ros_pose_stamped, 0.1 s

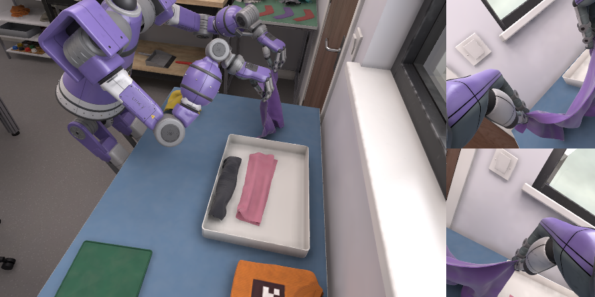R 542 15 226, 34 8 -94, 94 -4 34, 0, tips 13 41 125, 22 49 125, 3 49 126, -13 47 121. L 558 215 222, 25 -9 -97, -90 34 -26, 0, tips 13 -39 125, 21 -48 125, 4 -46 125, -12 -47 122. Base. Camera 579 -829 762, -15 71 -69, 97 23 3
right_pose: {position: {x: 0.5422, y: 0.0150, z: 0.2262}, orientation: {x: 0.704, y: 0.688, z: 0.153, w: 0.091}}
right_gripper: {position: 0.0000}
right_thumb: {thumb_x: 0.0126, thumb_y: 0.0413, thumb_z: 0.1246}
right_index: {index_x: 0.0216, index_y: 0.0489, index_z: 0.1252}
right_middle: {middle_x: 0.0028, middle_y: 0.0490, middle_z: 0.1264}
right_ring: {ring_x: -0.0125, ring_y: 0.0470, ring_z: 0.1212}
left_pose: {position: {x: 0.5578, y: 0.2152, z: 0.2217}, orientation: {x: -0.565, y: 0.814, z: -0.107, w: 0.077}}
left_gripper: {position: 0.0000}
left_thumb: {thumb_x: 0.0135, thumb_y: -0.0386, thumb_z: 0.1248}
left_index: {index_x: 0.0214, index_y: -0.0482, index_z: 0.1250}
left_middle: {middle_x: 0.0038, middle_y: -0.0461, middle_z: 0.1248}
left_ring: {ring_x: -0.0123, ring_y: -0.0473, ring_z: 0.1217}
base: {forward: 0.0000, left: 0.0000, turn_left: 0.000}

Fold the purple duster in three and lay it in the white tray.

right_pose: {position: {x: 0.5420, y: 0.0130, z: 0.2312}, orientation: {x: 0.704, y: 0.688, z: 0.153, w: 0.092}}
right_thumb: {thumb_x: 0.0202, thumb_y: 0.0812, thumb_z: 0.1019}
right_index: {index_x: 0.0180, index_y: 0.0258, index_z: 0.1131}
right_middle: {middle_x: 0.0057, middle_y: 0.0344, middle_z: 0.1178}
right_ring: {ring_x: -0.0125, ring_y: 0.0468, ring_z: 0.1211}
left_pose: {position: {x: 0.5579, y: 0.2143, z: 0.2267}, orientation: {x: -0.572, y: 0.809, z: -0.109, w: 0.081}}
left_thumb: {thumb_x: 0.0207, thumb_y: -0.0789, thumb_z: 0.1026}
left_index: {index_x: 0.0181, index_y: -0.0251, index_z: 0.1126}
left_middle: {middle_x: 0.0052, middle_y: -0.0354, middle_z: 0.1187}
left_ring: {ring_x: -0.0123, ring_y: -0.0475, ring_z: 0.1217}
